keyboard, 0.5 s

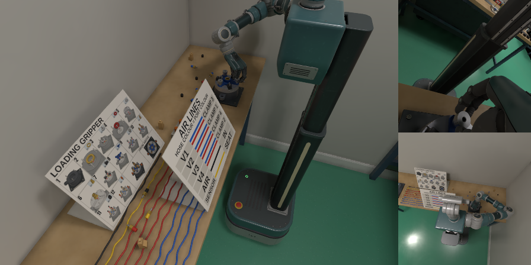R 189 767 1086, 0 100 1, 76 1 -66, 15, tips 11 33 123, 25 61 124, 6 65 125, -10 41 57, -22 41 52. Base. Camera 884, 0 73 68, 100 0 0

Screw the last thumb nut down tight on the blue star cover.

> d1 e26 x15 thumb 4 1 -1
